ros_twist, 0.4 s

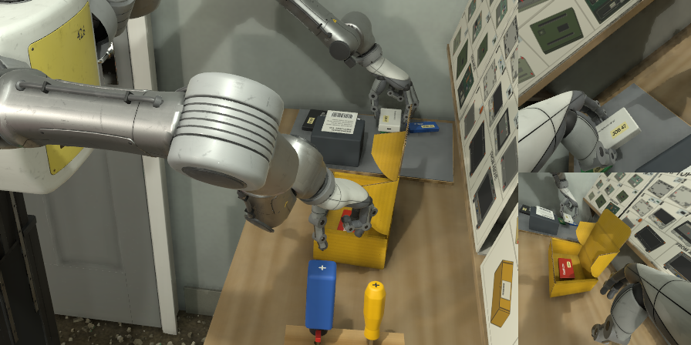R 567 54 152, 0 9 -100, 76 65 6, 55, tips 13 16 134, 25 86 135, 6 87 135, -11 44 71. L 648 640 95, 0 -1 -100, -100 5 0, 46, tips 14 -20 134, 26 -82 136, 7 -82 135, -11 -47 60. Base. Camera 612 -914 880, -16 83 -53, 98 18 -1

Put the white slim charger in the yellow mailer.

right_twist: {linear: {x: 0.000, y: 0.000, z: 0.000}, angular: {x: 0.00, y: 0.00, z: 0.00}}
right_gripper: {position: 0.055}
right_thumb: {thumb_x: 0.000, thumb_y: 0.000, thumb_z: 0.000}
right_index: {index_x: 0.000, index_y: 0.000, index_z: 0.000}
right_middle: {middle_x: 0.000, middle_y: 0.000, middle_z: 0.000}
right_ring: {ring_x: 0.000, ring_y: 0.000, ring_z: 0.000}
left_twist: {linear: {x: -0.078, y: -0.111, z: 0.076}, angular: {x: 0.03, y: 0.01, z: 0.02}}
left_gripper: {position: 0.031}
left_thumb: {thumb_x: 0.000, thumb_y: 0.000, thumb_z: 0.000}
left_index: {index_x: 0.000, index_y: 0.000, index_z: 0.000}
left_middle: {middle_x: 0.000, middle_y: 0.000, middle_z: 0.000}
left_ring: {ring_x: 0.000, ring_y: 0.000, ring_z: 0.000}
cmd_vel: {linear: {x: 0.000, y: 0.000}, angular: {z: 0.000}}
